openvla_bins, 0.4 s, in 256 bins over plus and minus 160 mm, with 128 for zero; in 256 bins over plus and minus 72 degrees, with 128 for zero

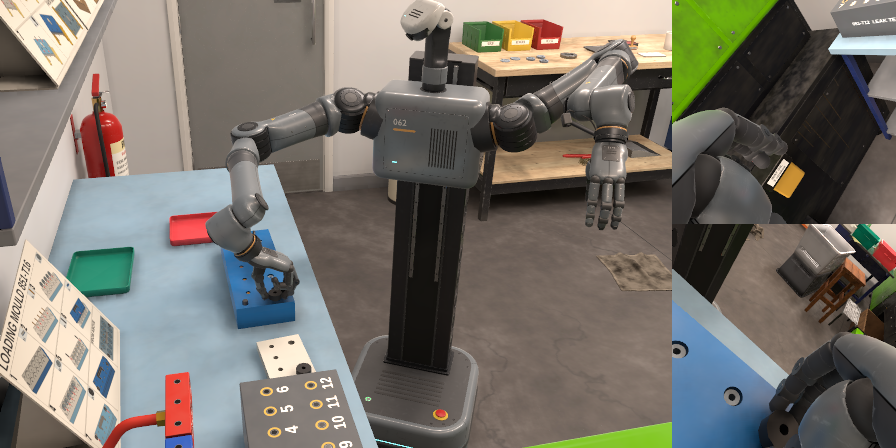R -142 157 1539, -1 89 46, 94 -14 30, 27, tips 16 23 124, 25 67 125, 6 67 125, -13 41 66. L 530 -32 1368, -1 88 47, 22 -45 86, 96, tips 17 13 122, 29 -106 123, 6 -107 125, -18 -107 121. Base. Camera 928, 1 -89 -46

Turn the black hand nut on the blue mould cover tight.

128 128 128 127 184 157 26 128 134 127 128 125 127 128 125 127 128 128 124 128 128 128 128 128 128 255 128 128 128 128 128 128 128 128 128 128 128 128 128 128 128
